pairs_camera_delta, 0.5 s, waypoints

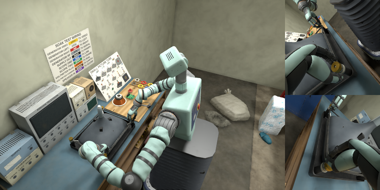R -72 176 1354, -1 78 63, -81 36 -46, 0, tips 23 41 98, 20 47 104, 5 53 105. L -227 361 1127, 0 77 63, -38 59 -72, 35, tips 13 -15 104, 20 -63 106, 6 -63 105. Base. Camera 1868, 0 -78 -63

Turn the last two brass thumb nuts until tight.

R: position x=+0 y=-3 z=+4 rotation rx=+0.0 ry=+0.1 rz=+0.0 grip=+36 thumb thumb_x=-11 thumb_y=-31 thumb_z=+6 index index_x=+0 index_y=+15 index_z=+0 middle middle_x=+0 middle_y=+11 middle_z=+0 | L: position x=+1 y=-1 z=+0 rotation rx=-0.1 ry=+0.0 rz=+0.0 grip=+1 thumb thumb_x=+0 thumb_y=+1 thumb_z=+0 index index_x=+0 index_y=+0 index_z=+0 middle middle_x=+0 middle_y=+0 middle_z=+0 | base forward=+0 left=+0 turn_left=+0.0
